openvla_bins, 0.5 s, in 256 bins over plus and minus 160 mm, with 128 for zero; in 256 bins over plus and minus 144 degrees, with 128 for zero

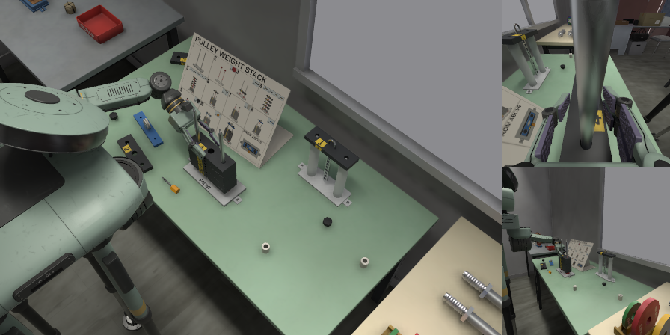R -132 -64 1565, 63 78 -3, -72 56 -40, 54. Base. Camera 1418, -1 -57 -82

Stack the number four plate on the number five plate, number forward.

129 129 129 128 128 128 144 128 128 128
